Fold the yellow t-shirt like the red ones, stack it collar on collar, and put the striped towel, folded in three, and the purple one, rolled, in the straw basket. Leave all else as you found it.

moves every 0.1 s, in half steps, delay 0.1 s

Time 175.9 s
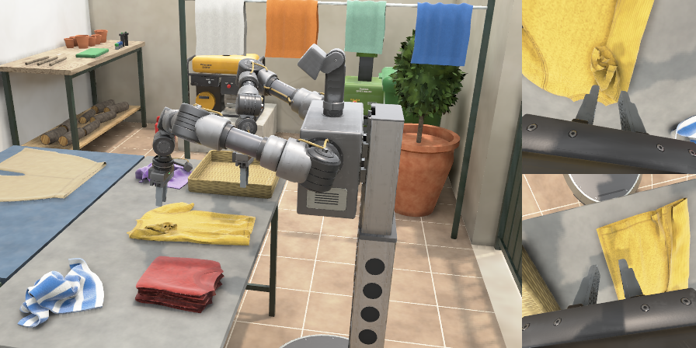C522 R485698727498599488483488402030e491608793 L416699686490600501483499401031e451613633

R496496521 L497500482
R498498511 L500500490
L501500496
hold
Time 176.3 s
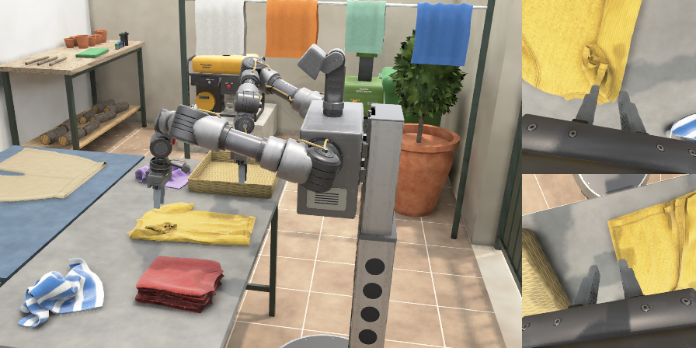C522 R485697731499600491483491402030e493608795 L415699683491600501483500401031e450612630

hold
hold
R500500500 L500506502
L501512504
L501524506500500498500
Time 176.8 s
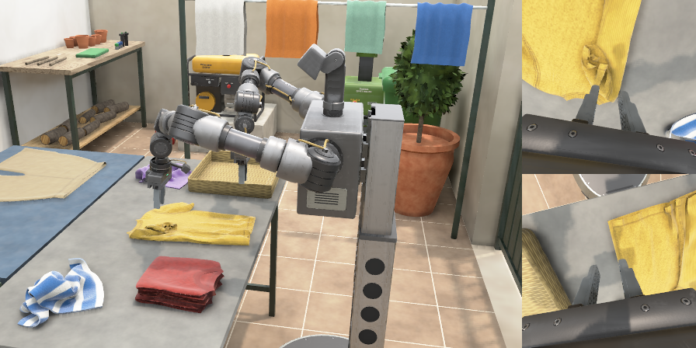C522 R485697731499600491483491402030e492608795 L415700683491600501483500401031e450613631

L501532508
L502544510499500496500
L502550510499502496503
L501552508
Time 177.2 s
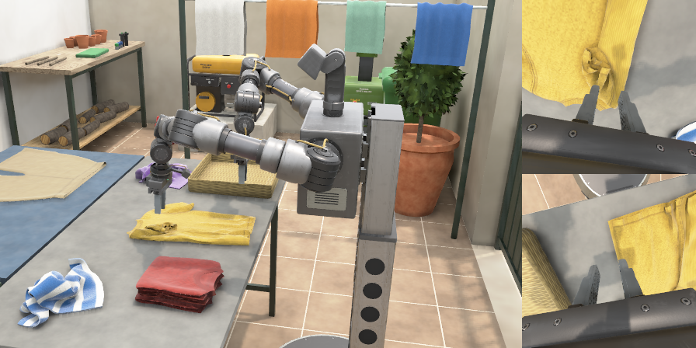C522 R485697731499600491483491402030e492608795 L416708685493600501483500402031e450620634

L501552506502500498500
L500554502
L500552500
L500546502500500500500
